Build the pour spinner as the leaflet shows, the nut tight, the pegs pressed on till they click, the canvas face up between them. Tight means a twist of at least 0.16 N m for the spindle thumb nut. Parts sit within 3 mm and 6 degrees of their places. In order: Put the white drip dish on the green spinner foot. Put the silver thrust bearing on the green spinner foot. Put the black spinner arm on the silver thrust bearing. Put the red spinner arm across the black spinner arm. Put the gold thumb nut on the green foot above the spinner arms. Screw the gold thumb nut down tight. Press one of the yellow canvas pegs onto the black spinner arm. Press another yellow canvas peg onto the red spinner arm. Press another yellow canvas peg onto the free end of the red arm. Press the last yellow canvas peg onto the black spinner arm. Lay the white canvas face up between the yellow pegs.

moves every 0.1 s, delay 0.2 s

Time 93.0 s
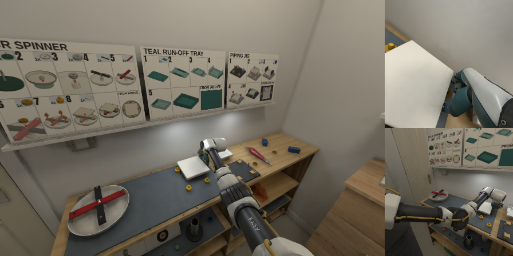C526 R521651426500600500454500589025t515519624i515575625m506543574r490540566l479539559e539606326 E462524

Rt500504500i499495500
Rt500504500i499495500
Ri500495500
Rt500504500i500494500
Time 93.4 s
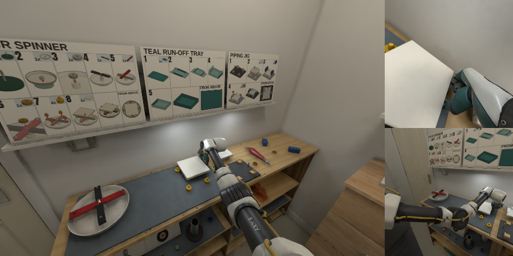C526 R521651426500600500454500589017t515525624i515570625m506543574r490540566l479539559e539606326 E462524

Rt500501500i500497500
Rt501505499i501494498m500500499r500500499l500500499
Rt501509498i502490497m500500497r500500497l500500497
Rt501511497i502488497
R501497499m500500497r500500497
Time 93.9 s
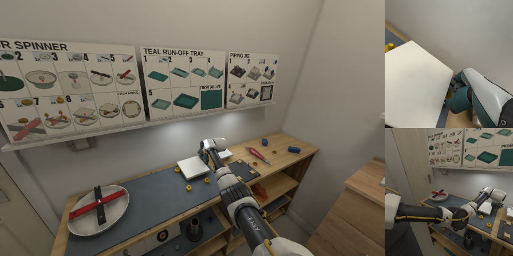C526 R521651427500600500454500589014t515526625i515567625m506543573r490540565l479539559e539605326 E462524

R503495500t501512497m500500497r500500497l501501498
R505490501m500500497l501501498
R504485501m500500497r500500497l501501498
R503478500m500500497r500500497l500500498
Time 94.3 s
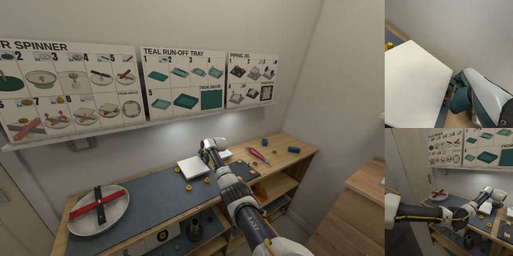C526 R522651427500600500454500589013t515527624i515566626m506543569r490540561l479540556e539605326 E462524

R499473497
R491466492i501488497m500500497r500501498l500500498
R481463486
R468467479
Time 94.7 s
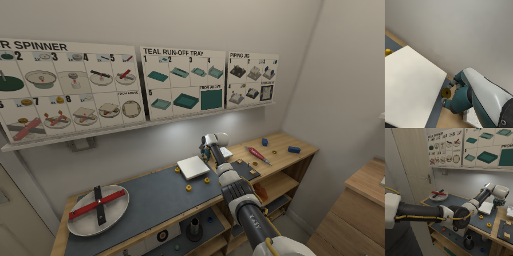C526 R523643427500600500454500589013t515527624i515566626m506543566r491540558l479540553e540603327 E462524

R457475473m500501498r499501499l500501499
R450487468499499500500
R449493468
R453499470r500501499l500501499
